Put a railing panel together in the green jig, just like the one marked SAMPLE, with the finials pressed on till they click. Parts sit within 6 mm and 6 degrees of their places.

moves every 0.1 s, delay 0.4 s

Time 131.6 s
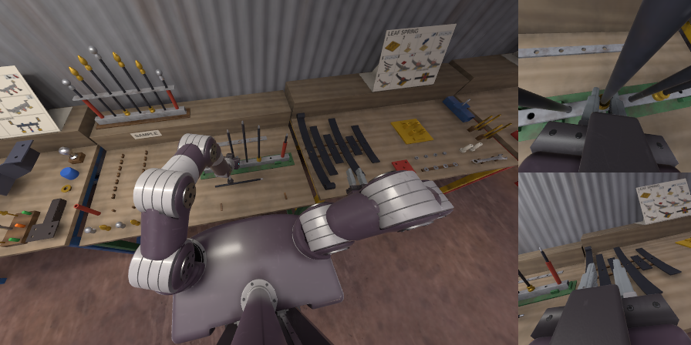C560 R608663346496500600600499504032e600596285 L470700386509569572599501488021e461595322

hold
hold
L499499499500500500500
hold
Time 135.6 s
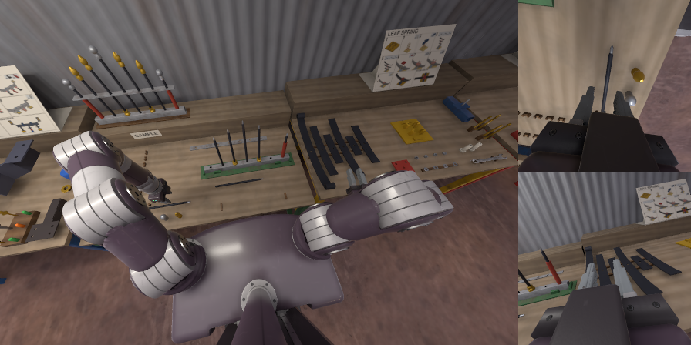C560 R609662346496500600600499504032e601596285 L392699326498600504513504401038e409577305

L500502499
L500516500
L501529500
L502534501500499500500
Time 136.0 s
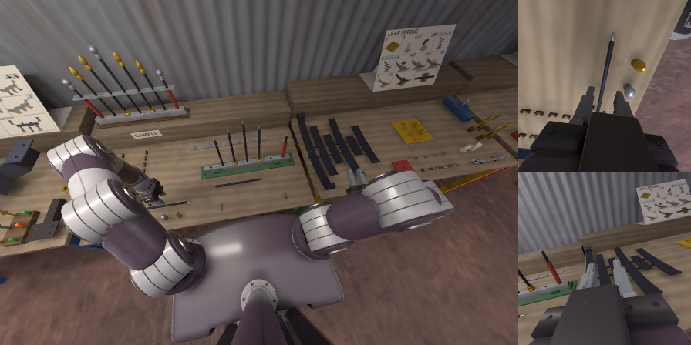C560 R609662346496500600600499504032e601596285 L387699325500600500518500402038e406578304

L502531501
L501525500
L500520499
L500514499
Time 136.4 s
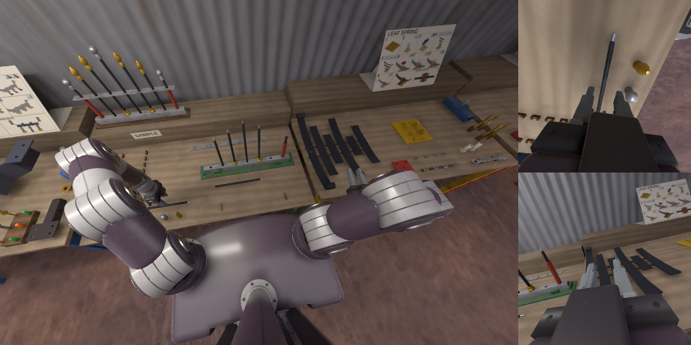C560 R609662346496500600600499504032e600596285 L387704325500600499518499402038e405584306

L500510499
L500507500
L500505499
L500504499
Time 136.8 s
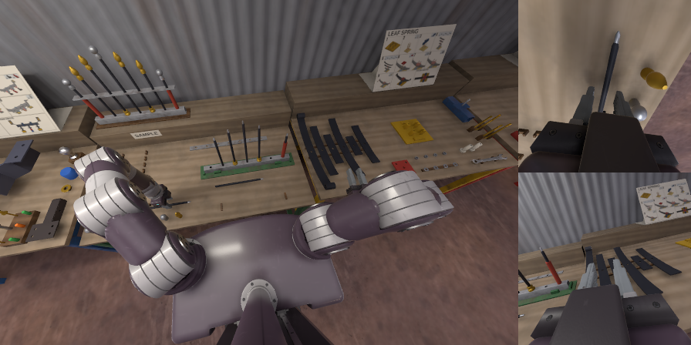C560 R609662346496500600600499504032e601596285 L388717325500600499519499402038e404594307

L500503499
L500502500
hold
hold
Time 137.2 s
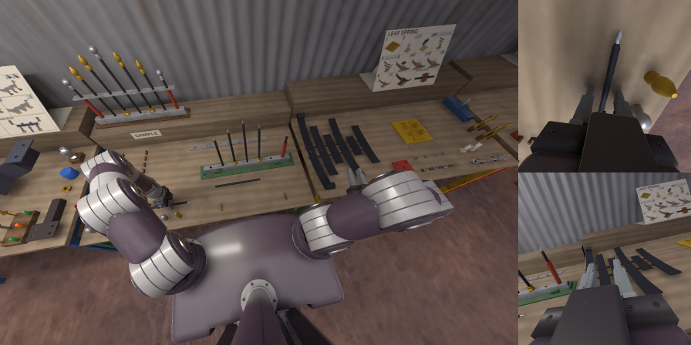C560 R609662346496500600600499504032e601596285 L388721325500600499519499402038e404598308

hold
L500499499500500500462
hold
hold
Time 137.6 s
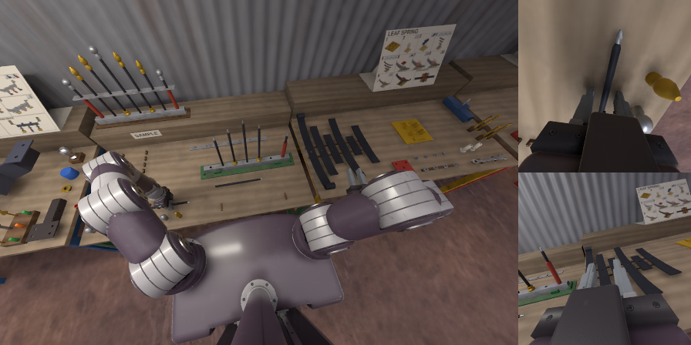C560 R609662346496500600600499504032e601596285 L388722325500600499519499402038e404599308

hold
hold
hold
L500487499
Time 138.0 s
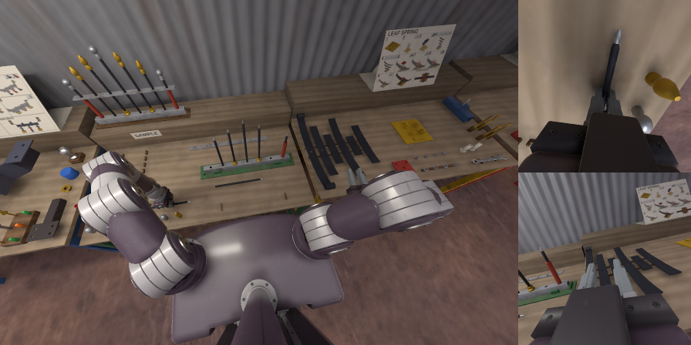C560 R609662346496500600600499504032e601596285 L388722325500600499519499402012e404599308

L501474501501500501500
L505465509505503504500
L513463517510507508500
L521463529517510512500
L529465539522513515500
L534465544526514516500
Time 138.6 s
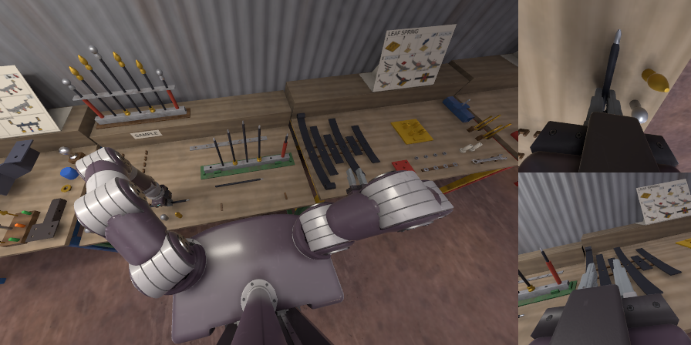C560 R609662346496500600600499504032e601596285 L388717325499600500519500402011e404594307

L535466544527514515500
L530470538525508509500
L523475530523500502500
L518480524522490493500
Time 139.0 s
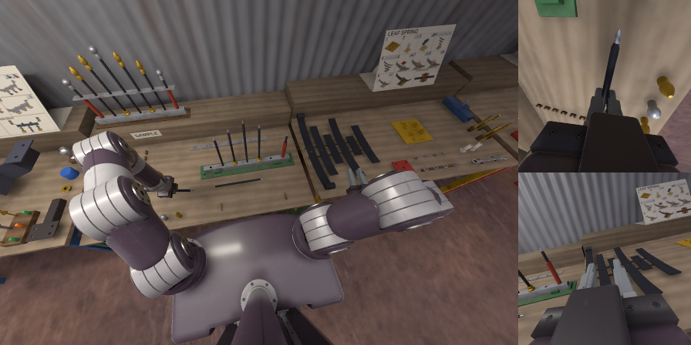C560 R609662346496500600600499504032e601596285 L396702337484596524503524403011e415580308

L516482521522484486500
L516483519522482482500
L516483518522483479500
L515484517521487476500
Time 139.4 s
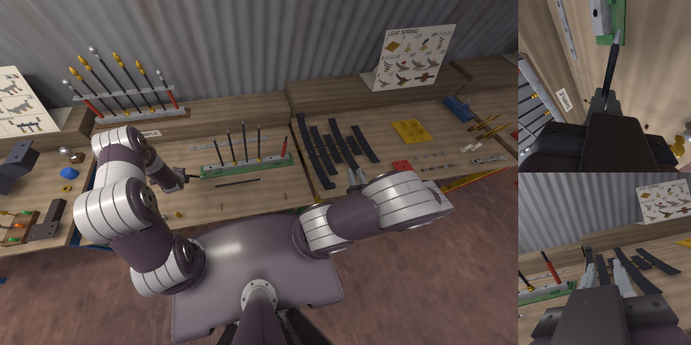C560 R609663346496500600600499504032e600596285 L409688354475576560490559420011e427576309

L514486515520491473500
L513488513518495471500
L512488512517497470500
L512488512517499470500
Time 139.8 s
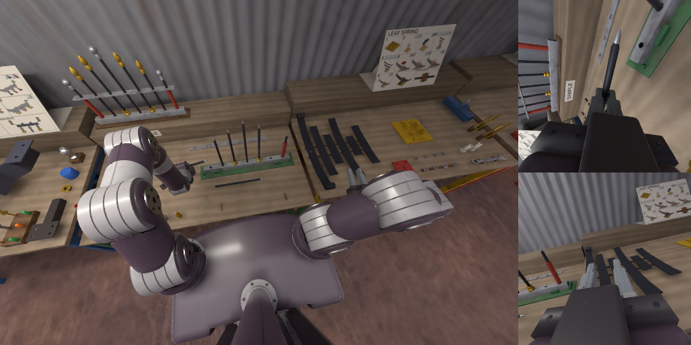C560 R609663346496500600600499504032e600596285 L416681362476562575528578445011e432577310

L513487512516500469500
L513488511515502468500
L513488511514503468500
L513489511513505468500
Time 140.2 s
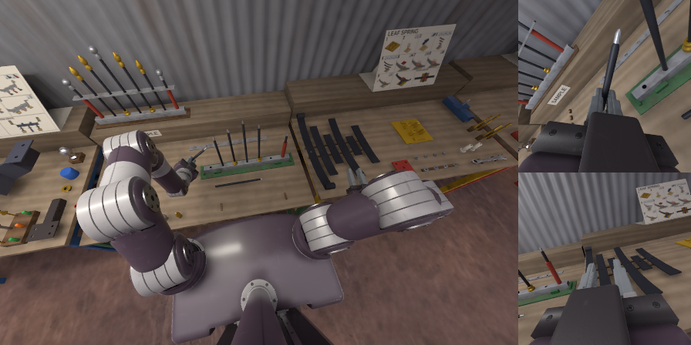C560 R609663346496500600600499504032e600596285 L422677368491549587560572466011e430580310

L512490510512507469500
L511494509510508471500
L509498507509508475500
L506505504506506484500
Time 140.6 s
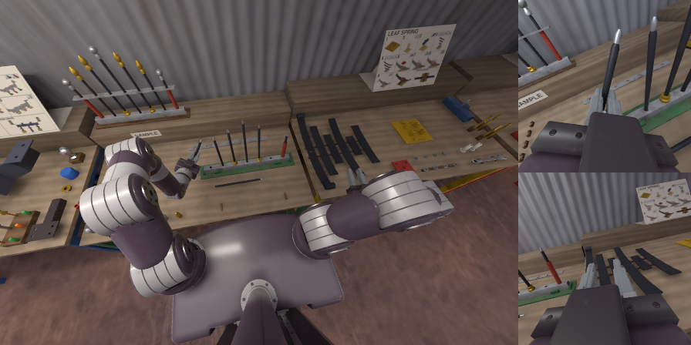C560 R609663346496500600600499504032e600596285 L429671374513525596590538478011e425587311

L503510501503503492500
L500508500501501497500
hold
hold
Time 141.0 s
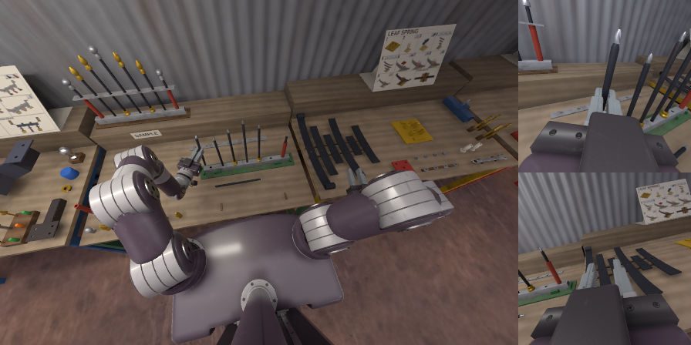C560 R609663346496500600600499504032e600596285 L433669378528505596596506472011e421599313

hold
L500500498
L502501497
L503502497
L503503497
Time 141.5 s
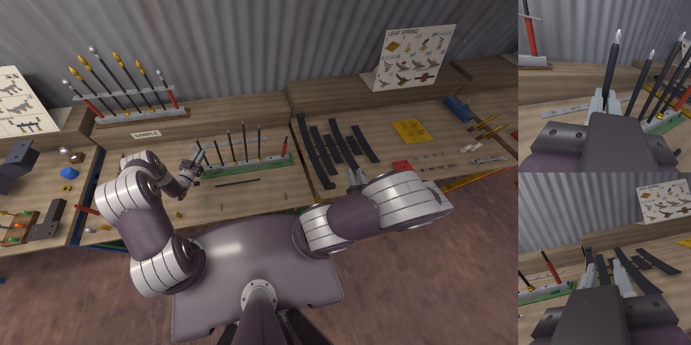C560 R609663346496500600600499504032e600596285 L434672378531500595595500469011e420605313

L502502497
L502502497
L503502497
L503502497
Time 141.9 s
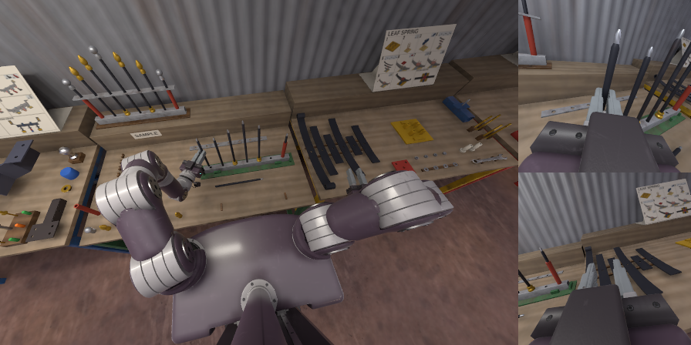C560 R609663346496500600600499504032e600596285 L435673378531501595595500469011e421605313

L501502498
L500503499
L499503500
L498503501
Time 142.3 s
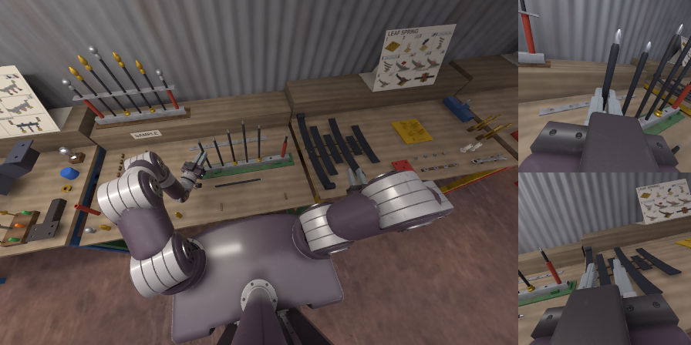C560 R609663346496500600600499504032e601596285 L436675377531501595595500469011e422607314

L498502501
L498502501
L498502501
L498503501
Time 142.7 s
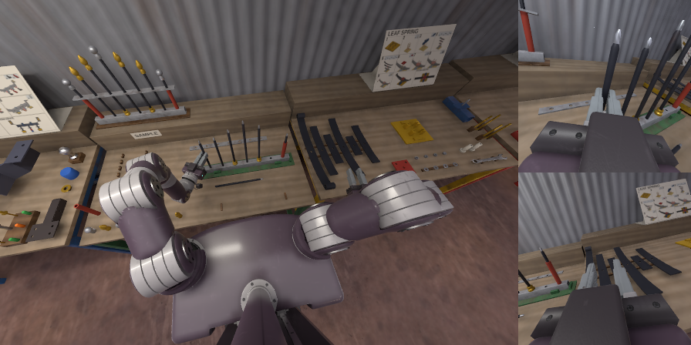C560 R609663346496500600600499504032e600596285 L436677377531500595595500469011e422608314

L498503501
L498503500
L499504499
L500504498
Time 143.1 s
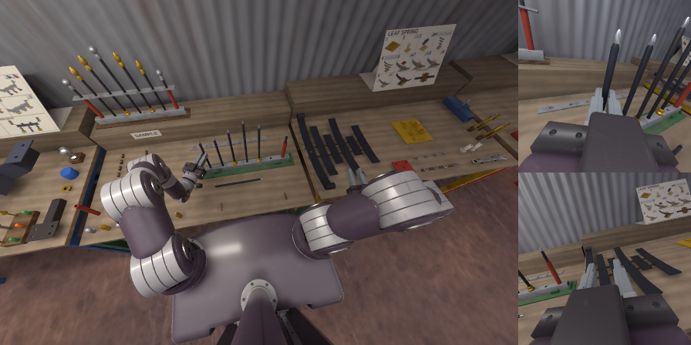C560 R609663346496500600600499504032e600596285 L436678378531501595595499469011e422610314

L500504498501500501500
L500504497
L500504497
L500504498
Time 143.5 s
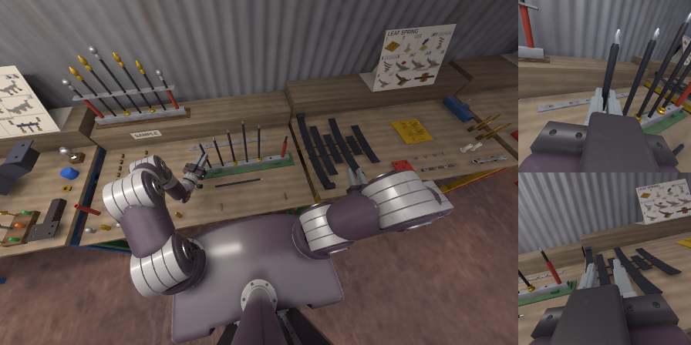C560 R609663346496500600600499504032e600596285 L436680378531500595595499469011e421612314

L500504498
L500505498
L499505498
L499505499
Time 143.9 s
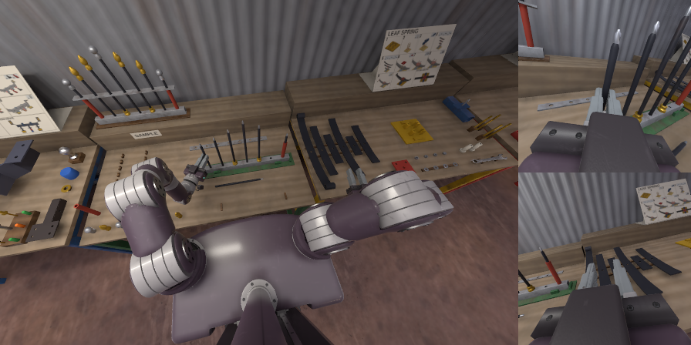C560 R609663346496500600600499504032e600596285 L436682378531500595595500469011e422614314

L499505499
L500505498
L500504498
L500506498
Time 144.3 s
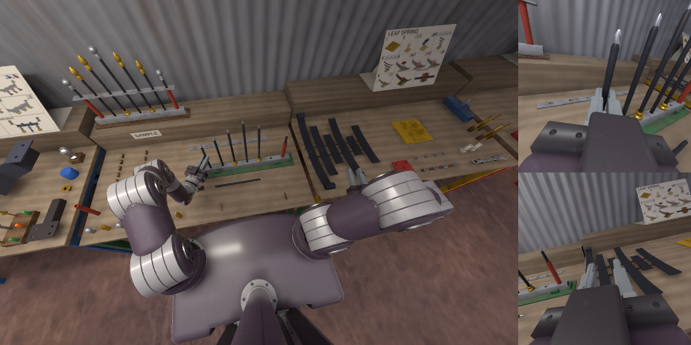C560 R609663346496500600600499504032e600596285 L436684378531500595595500469011e422617313

L500508499
L499500500500500500500
hold
L499500499498500500500
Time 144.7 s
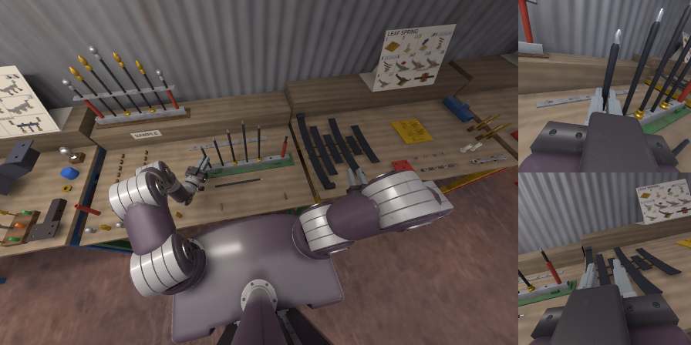C560 R609663346496499600600499504032e600596285 L436686378531499595595500469011e422619314

hold
hold
hold
L500500498499500500521
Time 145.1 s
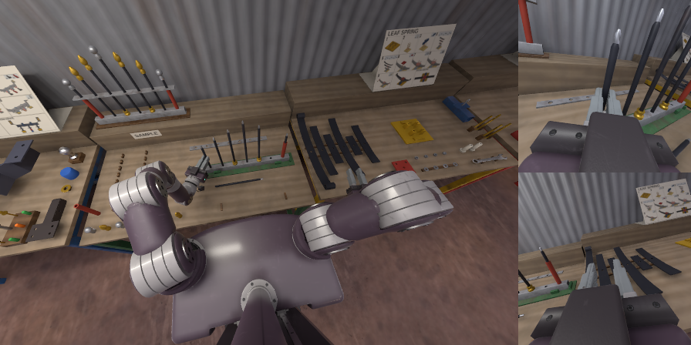C560 R609663346496500600600499504032e600596285 L436686378531499595595500469011e422619313

hold
hold
hold
hold
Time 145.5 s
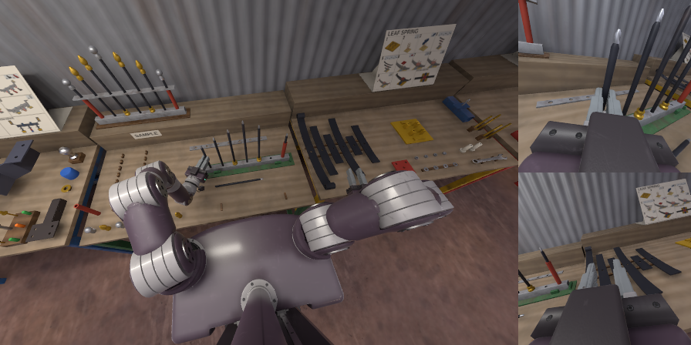C560 R609663346496500600600499504032e600596285 L436686378531499595595500469011e422619313

hold
hold
hold
L499499497
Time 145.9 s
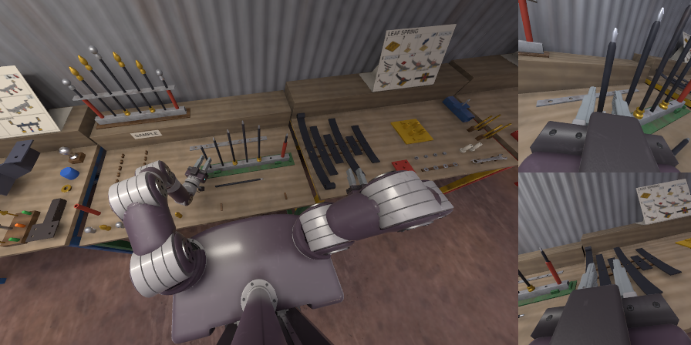C560 R609663346496500600600499504032e600596285 L436686377531500595595499469032e422618313

L495499487500498500500
L489499477500495500500
L478500470498490500500
L466502469495486499500
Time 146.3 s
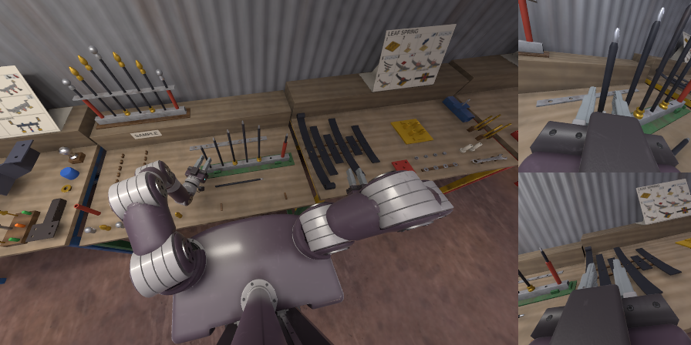C560 R609663346496500600600499504032e600596285 L436686377531500595595500469032e422618313

L452503472491483498500
L441504476489479497503
L435504478488477496500
L433504478487477495500
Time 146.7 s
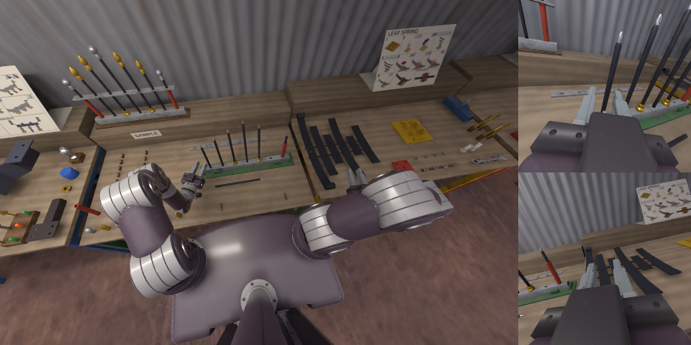C560 R609663346496500600600499504032e600596285 L430686368521503598598499479032e419617310

L433504476487477495500
L434504475488478495500
L433504473489478495500
L434504472489478495503
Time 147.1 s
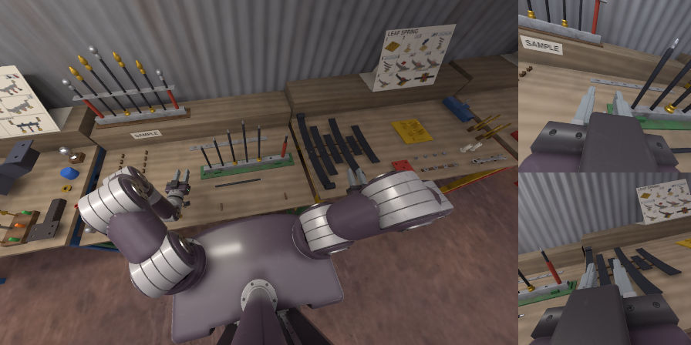C560 R609662346496499600600499504032e601596285 L405688358492518598599493509035e409610303

L436504471490478495500
L436503471490479495505
L437503470491480495500
L437502468491480495500
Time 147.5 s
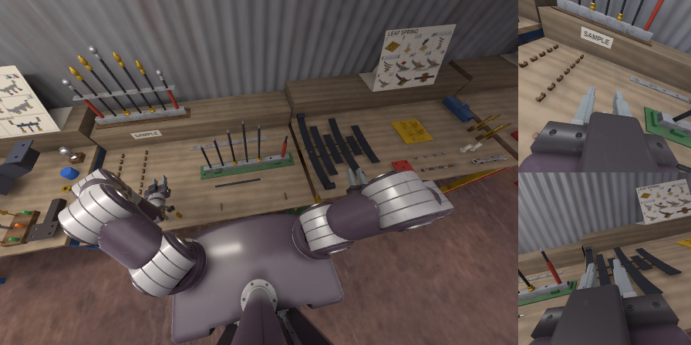C560 R609662346496499600600499504032e601596285 L381690349469533589593490536035e400602296

L439502467492480495500
L440502467492481495500
L440502467492482495500
L440501468493482495503
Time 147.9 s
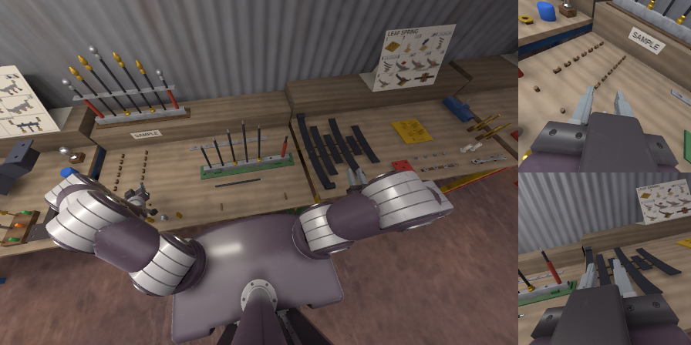C560 R609662346496500600600499504032e601596285 L352692335446549569575491565040e394597290

L442501468493482495500
L446500469493483496500
L458500475495487497500
L471499483497491498500
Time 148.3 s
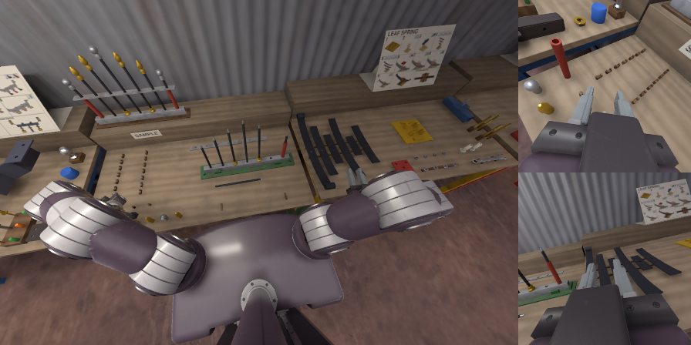C560 R609662346496500600600499504032e601596285 L327694322435560547555494583040e388595284

L485499491498495499500
L495498497
hold
hold
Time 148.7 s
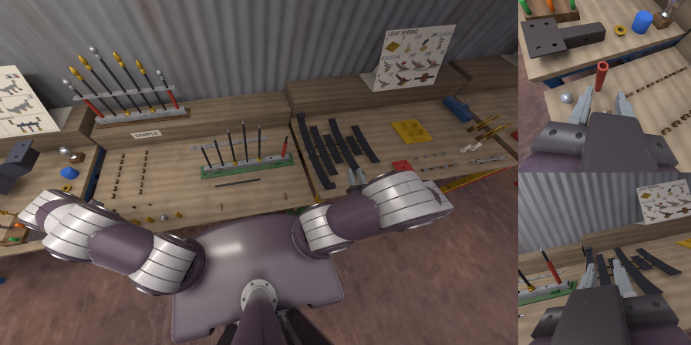C560 R609662346496500600600499504032e601596285 L307695311431566529537498593043e383598280

L494506504
L486514509
L480520511
L478521510
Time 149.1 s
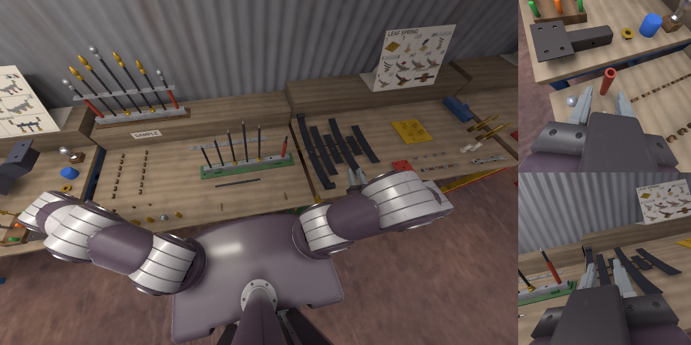C560 R609662346496500600600499504032e601596285 L304694309431567526535499594043e382600280

L482517507
L489510504
L495504501
hold
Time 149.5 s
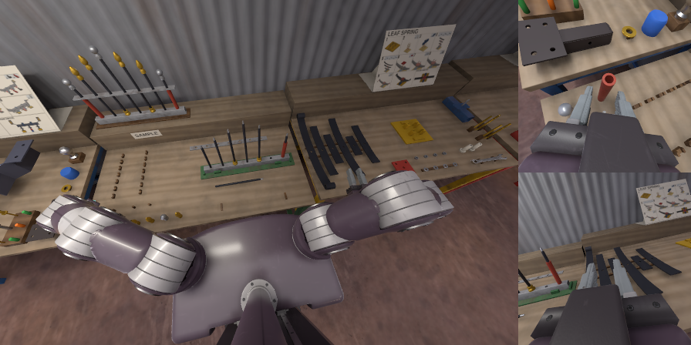C560 R609662346496500600600499504032e601596285 L298701313431567526534500594043e381609281

hold
L500499500500500500460
L500499500500500500460
L500499500500500500477
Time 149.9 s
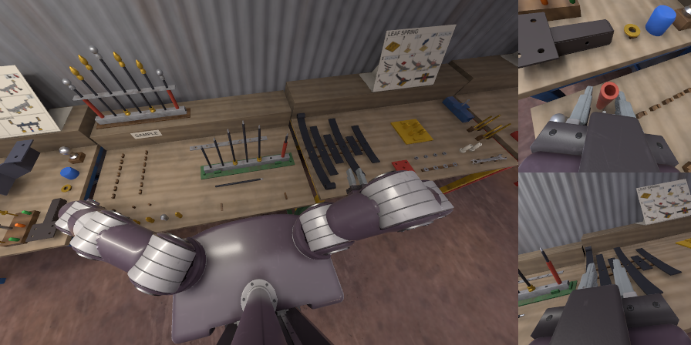C560 R609662346496500600600499504032e601596285 L293706314431567526535499594043e381620281

hold
hold
hold
hold
